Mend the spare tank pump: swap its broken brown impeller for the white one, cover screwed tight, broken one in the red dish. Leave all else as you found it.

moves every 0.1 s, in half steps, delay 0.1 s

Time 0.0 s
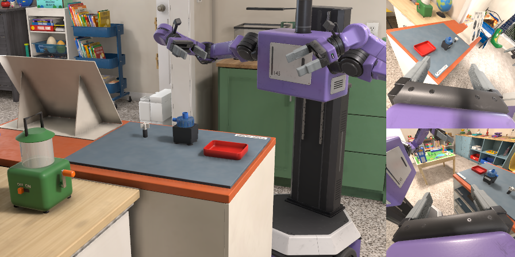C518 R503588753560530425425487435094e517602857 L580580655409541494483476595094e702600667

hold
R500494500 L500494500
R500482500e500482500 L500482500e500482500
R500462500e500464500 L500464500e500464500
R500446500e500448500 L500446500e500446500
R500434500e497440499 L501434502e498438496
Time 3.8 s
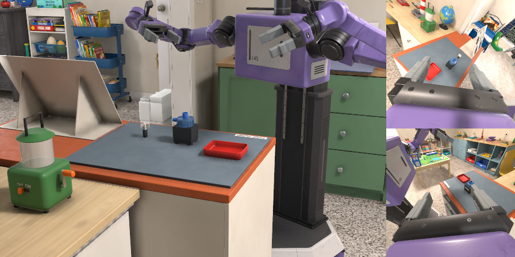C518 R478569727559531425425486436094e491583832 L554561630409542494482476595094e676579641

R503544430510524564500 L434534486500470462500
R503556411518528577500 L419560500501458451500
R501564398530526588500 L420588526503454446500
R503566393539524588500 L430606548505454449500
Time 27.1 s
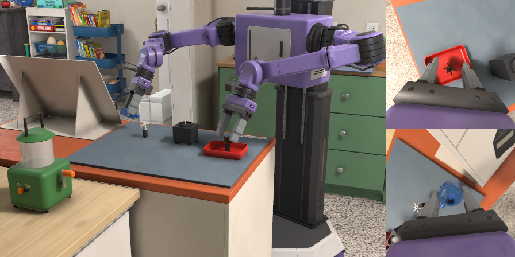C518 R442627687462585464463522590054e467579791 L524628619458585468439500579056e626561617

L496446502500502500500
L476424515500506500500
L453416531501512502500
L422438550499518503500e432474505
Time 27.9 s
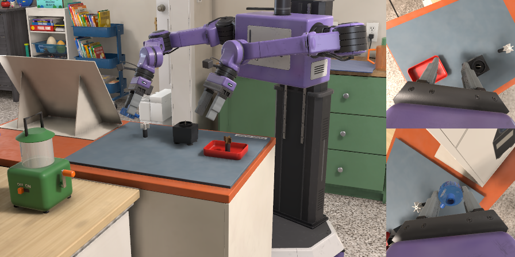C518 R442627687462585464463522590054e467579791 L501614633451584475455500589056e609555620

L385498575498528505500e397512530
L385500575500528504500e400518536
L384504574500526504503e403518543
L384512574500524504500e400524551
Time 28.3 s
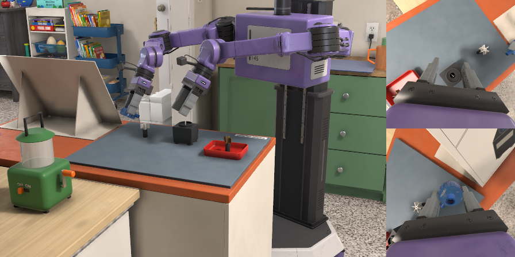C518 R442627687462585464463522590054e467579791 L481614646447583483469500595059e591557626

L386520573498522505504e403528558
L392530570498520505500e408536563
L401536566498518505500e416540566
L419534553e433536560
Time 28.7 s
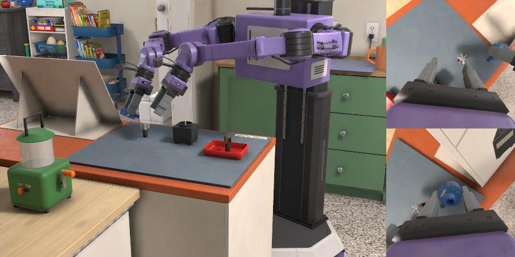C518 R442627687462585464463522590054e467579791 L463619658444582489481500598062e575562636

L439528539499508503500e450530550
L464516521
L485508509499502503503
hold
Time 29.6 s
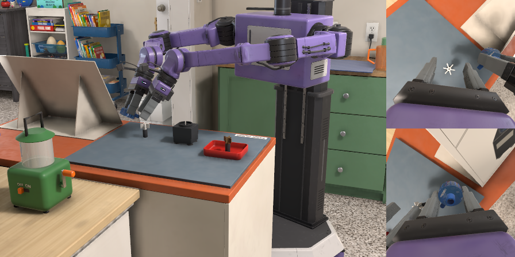C518 R442627687462585464463522590054e467579791 L457622662442581490483500599065e568566643

L498536501500508500485
L498546501
L500540500
hold
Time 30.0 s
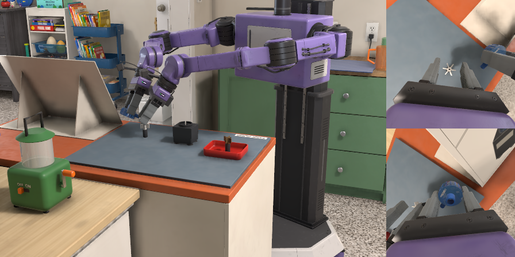C518 R442627687462585464463522590054e467579791 L456628662442581492486500599050e568569643

L503510501
hold
L500500500500500500460
L500500500500500500460
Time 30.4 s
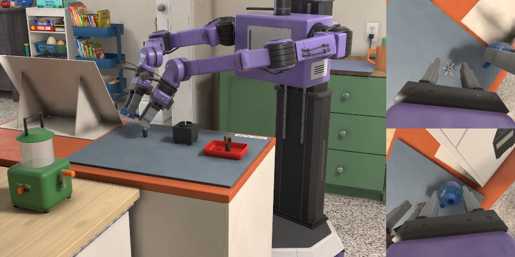C518 R442627687462585464463522590054e467579791 L457629662442581492486500599033e568569643

L500500500500500500461
hold
L500496500
L500476500
L500448500e504484494
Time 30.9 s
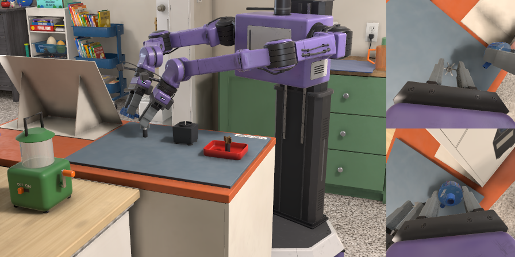C518 R442627687462585464463522590054e467579791 L457628662442581492486500599033e568569643

L502420499
L507404497500496500500
L519400489500488500500
L534408484502478499500e523442483
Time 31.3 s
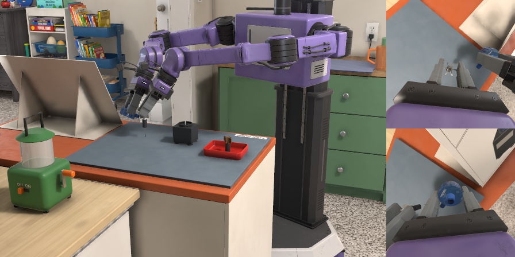C518 R442627687462585464463522590054e467579791 L457616662442581491485500599033e569562642

L551434476502468499500e531448477
L562464471500460500500e533458476
L568486466499456498500
L570498465499456498500
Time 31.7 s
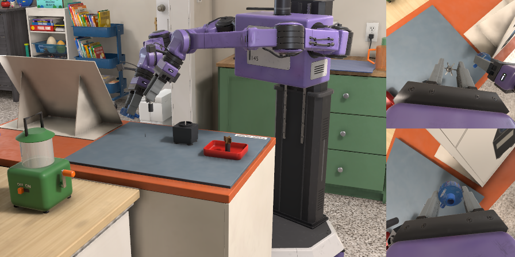C518 R442627687462585464463522590054e467579791 L467605657445581479464500593033e575553637

L571502467499456498500
L572504469499454498500
L572502469499454498500e526470490
L572502469501454497500
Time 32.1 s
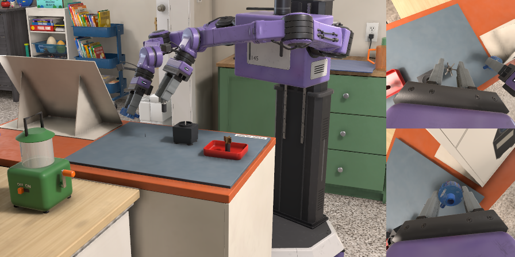C518 R442627687462585464463522590054e467579791 L477605653451581467444500583033e580547635

L570504470502456499500
L566506471500458500500
L552514478499468498500
L535522486499478498500
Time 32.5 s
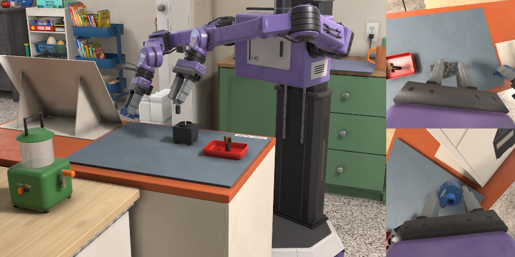C518 R442627687462585464463522590054e467579791 L489606648460581457425499567033e584542634

L518522492501488497500
hold
hold
hold
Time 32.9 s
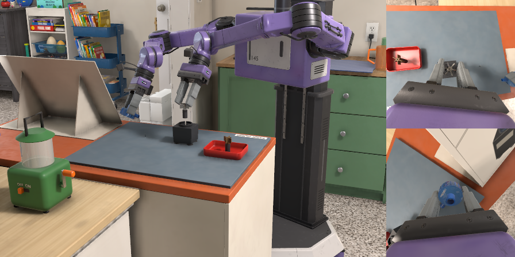C518 R442627687462585464463522590054e467579791 L492609646465582454421500561033e584542634

hold
L501508502e498510496
L501516502
L501522502
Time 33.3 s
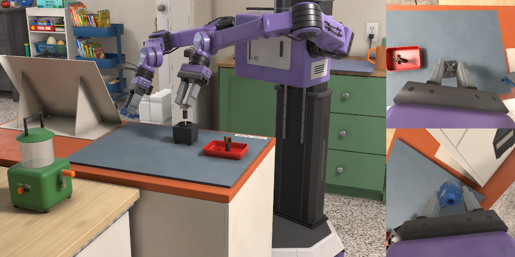C518 R442627687462585464463522590054e467579791 L492610646465582454421500561033e584543634

L501524502
L501532502
L501542502
L501550502e490526498
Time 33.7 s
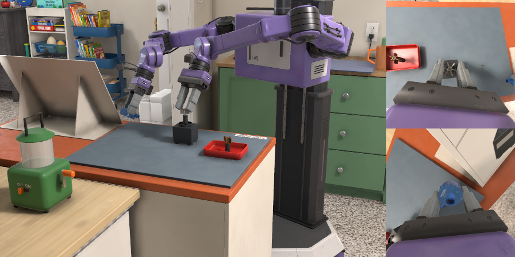C518 R442627687462585464463522590054e467579791 L492615646465581454421500561033e582545634

L501550502e492528497
L501538502
L501526502
L501512502
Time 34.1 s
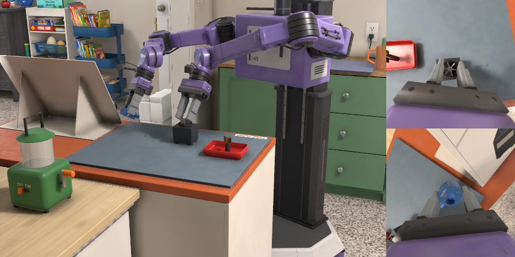C518 R442627687462585464463522590054e467579791 L492622646465581454421500561033e581549634

L501506502500500500523
hold
hold
hold
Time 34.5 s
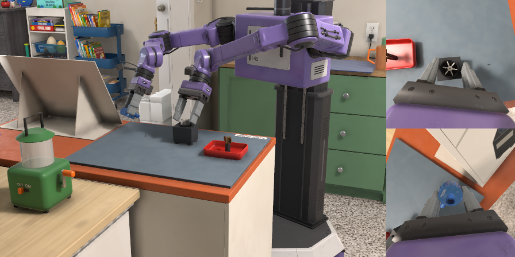C518 R442627687462585464463522590054e467579791 L492623647465581454421500561056e581549634

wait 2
R519490484505498496500 L503496505498498501538
R542478467511496490500 L505496511495496504500
R570462446517492485500 L506504513488494508500
R587454435522492481500e492484402 L506516508481490511500
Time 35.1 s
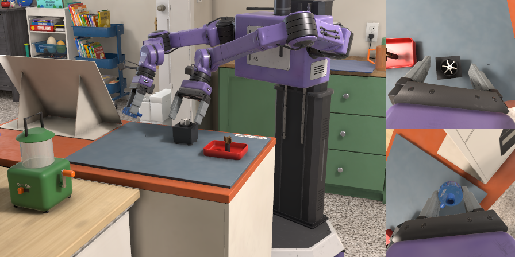C518 R449623681468589468462518591054e466578785 L493623648464579450419500559094e580548635

R598452426525490477500 L505528506472484515500e460506532
R603456423525490477500 L504534509466480518500
R604464421525490477500 L505538511464480521500
R606468420524490480500e526466371 L507536510464480521500
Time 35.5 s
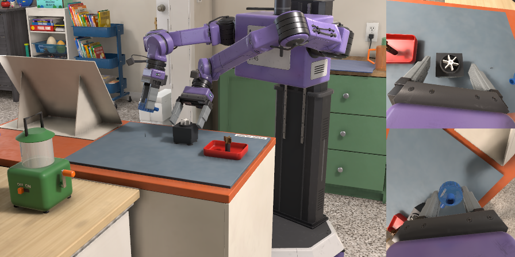C518 R467616668482596481459510591054e466574764 L494629649463563432413502549094e572550642

R608472419523490478500e537466370 L507534510465480520500
R610476418523490478500e548472376 L507530510467482520500
R606480420521490479500e558474378 L506524508474486514500
R601488424520492482500e566482386 L505516506481490511500
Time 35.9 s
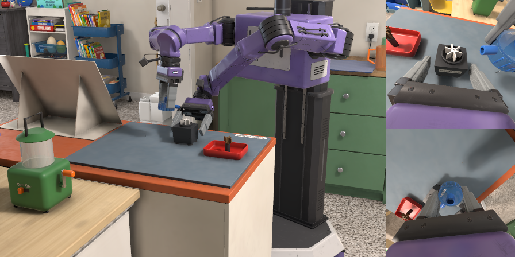C518 R483613656493600493455504589054e473568742 L495633651464547419409500541094e563554652

R579512441516494486500 L504510505489494505500
R551534463509496491500 L501504502495496503460
R523550483 L500500500498500501460
R506552495 L499500503500500500460
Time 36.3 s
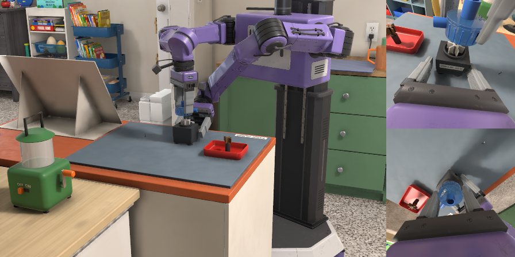C518 R494617648500600500452500588054e481569731 L495634651465542416408500538066e561556655

R500536500 L499500503500500500490
L499500503500500500490
L499500503500500500490
hold
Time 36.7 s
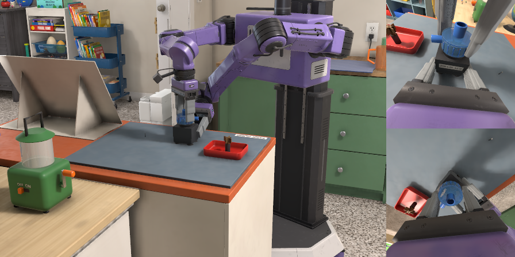C518 R494621648500600500452500588054e481571731 L495634651466542416407500538066e561556655

hold
R500500500
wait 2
R501504502
R501510502
R501514502
R500514500
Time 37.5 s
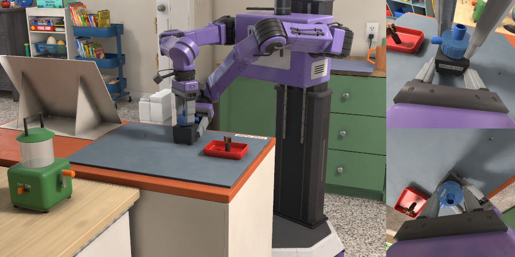C518 R494623648500600500452501588054e481572731 L495634651466542416408500538066e561556655

hold
R500508500501502502500
R498508501501516502500e501504497
R498508501500536500500e499500498
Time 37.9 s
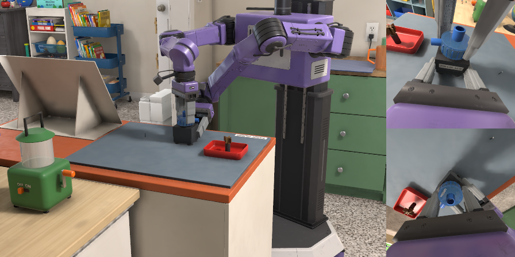C518 R494623648500600499454500589054e481572731 L495634651466542416408500538066e561556655

R498508501502570499500e500494500
R500508500502600499500e500484500
R500508500502620499500e500478500
R498508501502628499500e499476498
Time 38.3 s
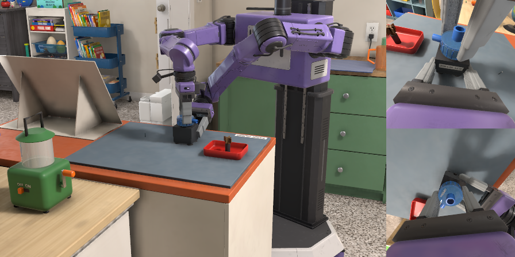C518 R494623648500600500511500599054e481569731 L495634651466542416408500538066e561556655

R498508501502630499500e500476500
R498508501502630499500e502474499
R498508501502630499500e503468501
R500508500502630499500e504468500
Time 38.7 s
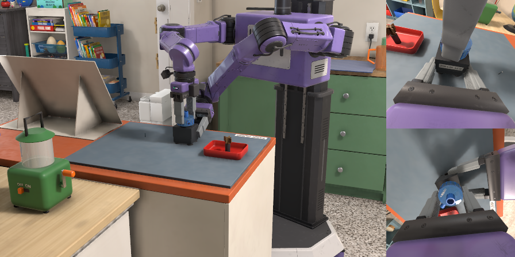C518 R494623648500600499570500572054e481564731 L495634651466542416408500538066e561556655

R500508500502630499500e505472497
R500508500502630499500e505476497
R501508502502630499500e506470499
R501508502502632499500e508468498
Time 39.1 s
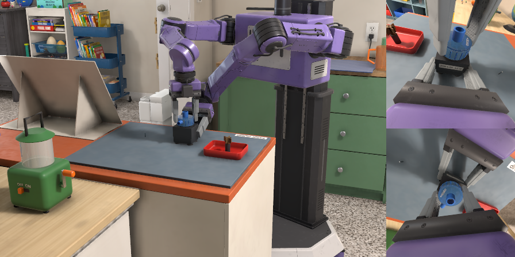C518 R494623648500600500600500504054e482559731 L495634651466542416408500538066e561556655

R501508502502632499500e509472496
R501508502502630499500e511472495
R501508502500630500500e511472495
R501508502500630500500e513470494
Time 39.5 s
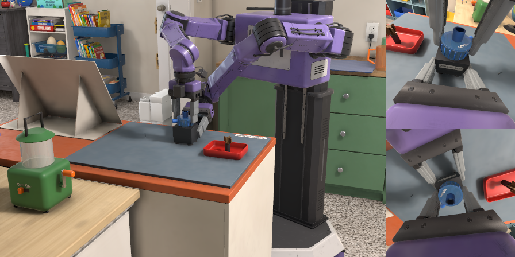C518 R494623648499600500575500433054e484554730 L495634651466542416408500538066e561556655

R500508500499630498500e514468496
R500508500499630498500e515468495
R500508500500630500500e517470494
R500508500500628500500e517472494
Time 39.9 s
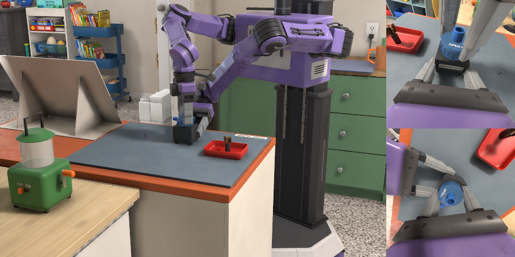C518 R494623648500600500498500400054e486548729 L495634651466542416408500538066e561556655

R500508500500608500500e515478495
R500508500500582500500
R500508500500548500500
R500508500500524500516
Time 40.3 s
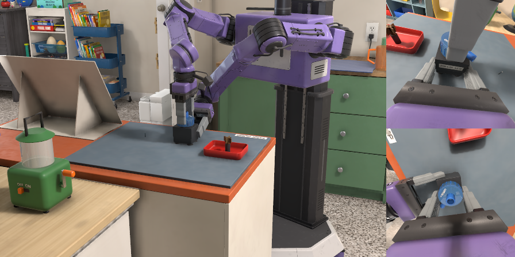C518 R494623648500600500456500410054e489544728 L495634651466542416408500538066e561556655

hold
hold
hold
hold
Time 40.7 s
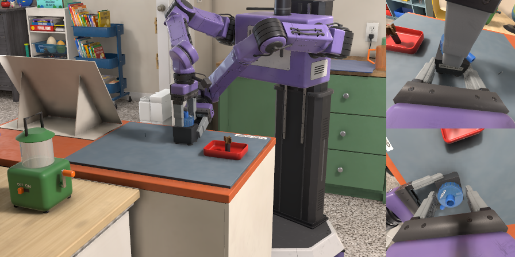C518 R494624648500600500453500412070e489544728 L495634651466542416408500538066e561556655

hold
R500480500500490500500
R500464500500476500500
R500464500500448500500
R500480500500420500500e485514509
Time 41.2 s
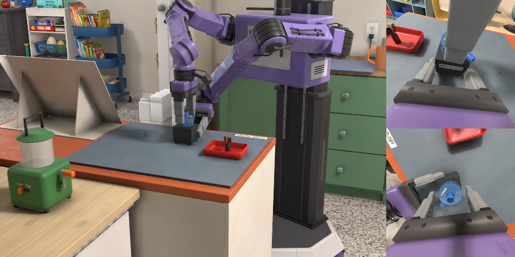C518 R494620648500600500464500407070e489543729 L495634651466542416408500538066e561556655

R498494501500392500500e479528507
R498500501499378498500
R498500501500370500500e481536507
R501500502500368500500
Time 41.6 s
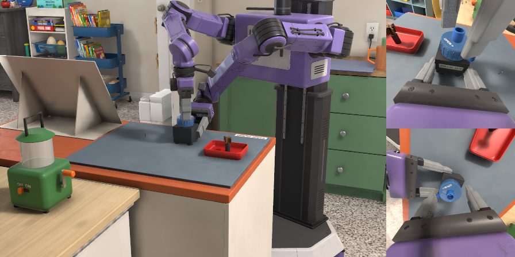C518 R494619648500600500539500408070e486548730 L495634651466542416407500538066e561556655

R500500500500366500500
R500500500500366500500e486534504
R500502500500366500500
R501502502500366500500e487540501
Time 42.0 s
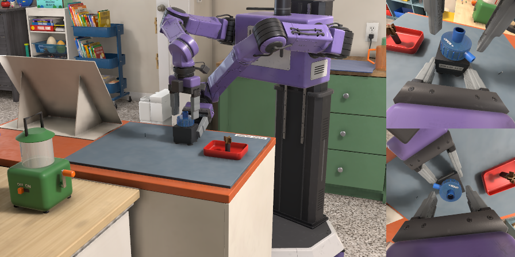C518 R494619648500600500589500455070e483554731 L495634651466542416407500538066e561556655

R501500502500366500500
R500500500500366500500e492540502
R500500500500366500500
R500500500500366500500e496536500
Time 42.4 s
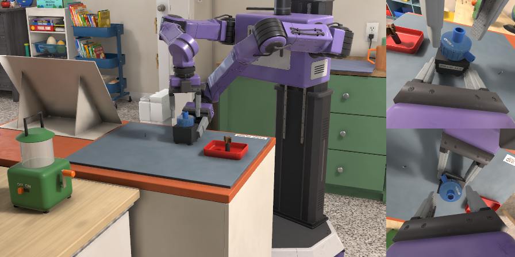C518 R494619648500600500595500532070e482560731 L495634651466542416407500538066e561556655

R500500500500366500500
R500500500500366500500e497536503
R500500500500366500500
R500500500500366500500e497536499
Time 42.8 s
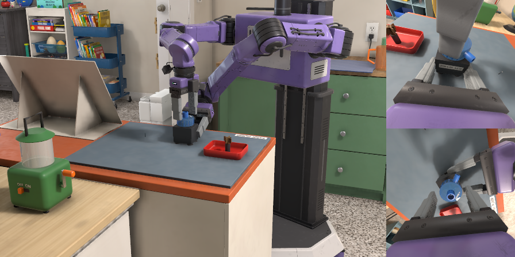C518 R494619648500600500535500594070e481566731 L495634651466542416407500538066e561556655

R500500500500366500500
R501500502500366500500e502536499
R500500500498366501500
R500500500497366499500e503538501
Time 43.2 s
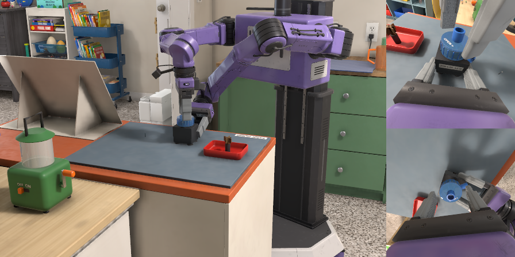C518 R494619648500600500466500594070e482571731 L495634651466542416407500538066e561556655

R500500500500366500500
R500500500500366500500e507532497
R500500500500366500500
R498502501500368500500e508534498
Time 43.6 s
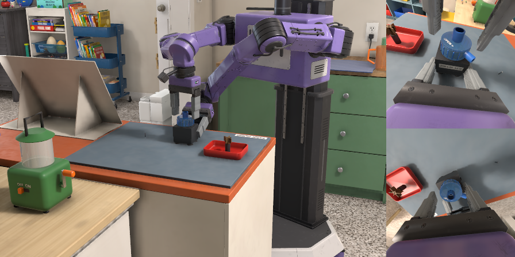C518 R494619648500600500409500542070e483576730 L495634651466542416407500538066e561556655

R498500501500380500500
R501504502500396500500
R501516502500424500500e506526499
R501530502500448500500e507534501
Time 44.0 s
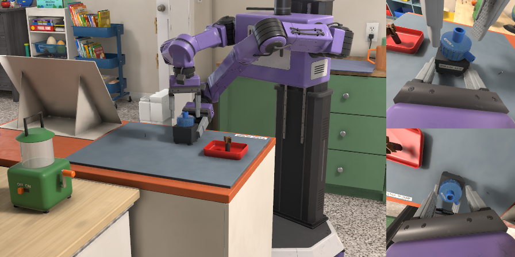C518 R494620648500600500403500475070e484580730 L495634651466542416407500538066e561556655

R500530500500474500500
R500520500
hold
hold
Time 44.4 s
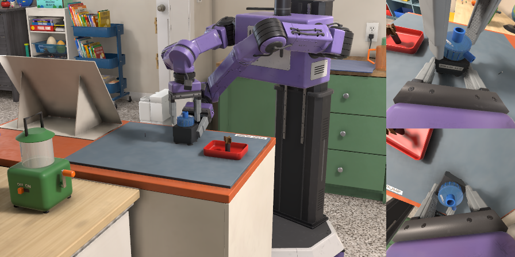C518 R494624648500600500405500468070e485584730 L495634651466542416407500538066e561556655

hold
R500500500500500500460
R500500500500500500460
R500500500500500500460
R500500500500500500490
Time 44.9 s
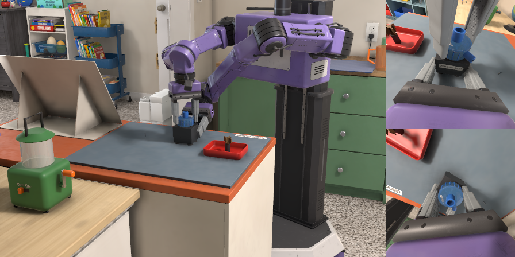C518 R494624648500600500405500468054e485584730 L495634651466542416407500538066e561556655

R500500500500500500490
R500500500500500500490
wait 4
R500500500500526500500
R500500500500556500500
R500500500500592500500e495486503
R500500500500614500500
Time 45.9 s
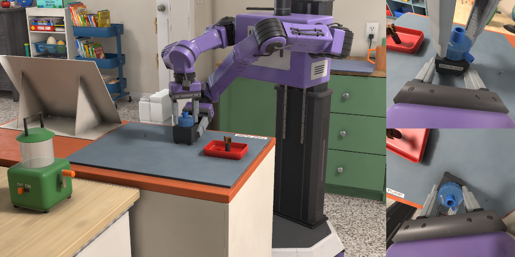C518 R494624648500600500400500493054e484582730 L495634651466542416407500538066e561556655

R500500500500626500500
R500500500500632500500e491474504
R500500500500632500500
R500500500500632500500e495480503
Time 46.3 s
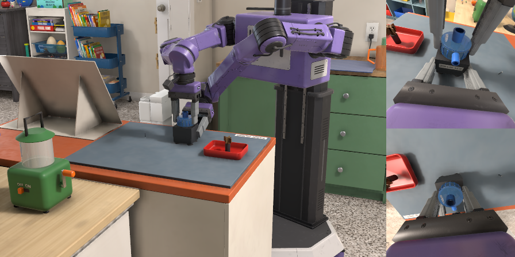C518 R494624648500600500417500556054e482578731 L495634651466542416407500538066e561556655

R500500500500632500500
R500500500500632500500e495474503
R500500500500632500500
R500500500500632500500e496474502
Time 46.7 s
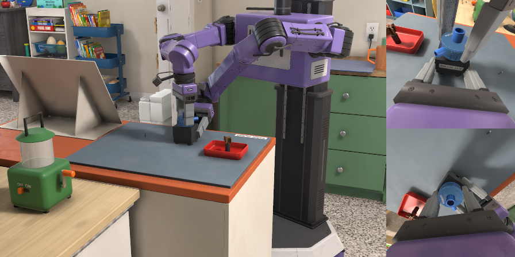C518 R494624648500600500490500600054e481573731 L495634651466542416407500538066e561556655

R500500500501632502500
R500500500500632500500e498472496
R500500500500632500500e499472498
R500500500500632500500
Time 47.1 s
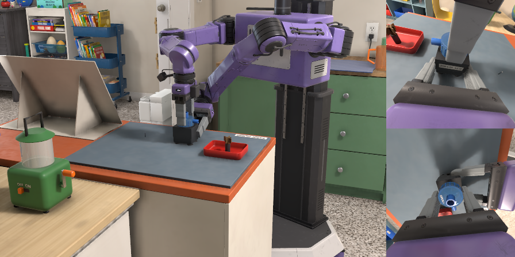C518 R494624648500600500555500583054e481568731 L495634651466542416407500538066e561556655

R500500500502632499500e504472494
R500500500502632499500
R500500500502632499500e505476496
R500500500500630500500
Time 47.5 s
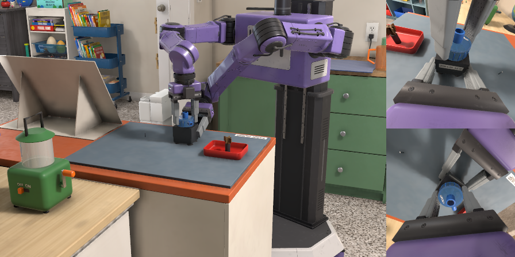C518 R494624648500600500598500520054e481563731 L495634651466542416407500538066e561556655

R500500500500632500500
R499500498500632500500e507470497
R499500498500632500500 L500500500
R499500498500632500500
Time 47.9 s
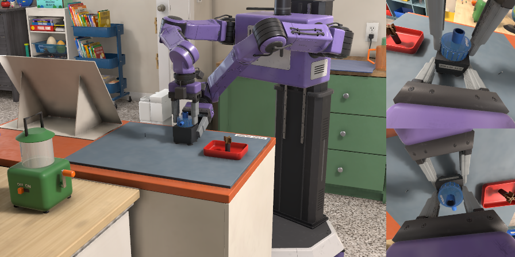C518 R494624648500600500578500438054e482558730 L495634651466542416407500538066e561556655

R499500498500632500500e513466494
R500500500500630500500
R500500500500620500500e510476498
R500500500500606500500
